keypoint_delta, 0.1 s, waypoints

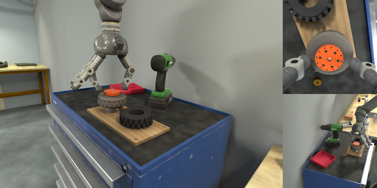R -100 132 568, 0 100 0, -92 0 -39, 70, tips 0 -48 176, 30 121 160, 0 46 178, -30 122 159. Base. Camera 240, 1 27 96, 100 -4 0

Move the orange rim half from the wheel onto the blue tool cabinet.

R501511501491501496506500503t500505500i500504496m500495500r500503497 B500500500
